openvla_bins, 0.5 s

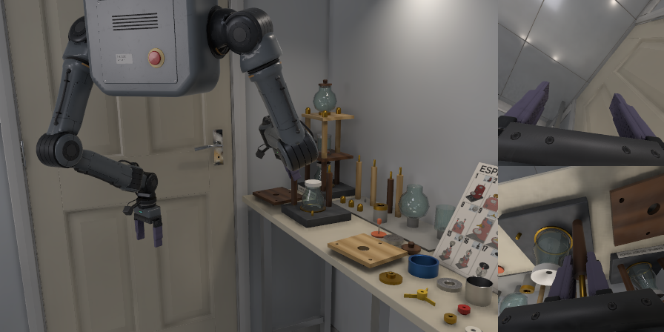R 165 34 1689, 37 86 35, -39 -20 90, 21. L -351 258 1638, 2 97 22, -73 -14 67, 94. Base. Camera 1357, -2 -97 -22

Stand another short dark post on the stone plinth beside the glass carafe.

128 131 129 128 128 128 92 128 128 128 128 128 128 255 128 128 128
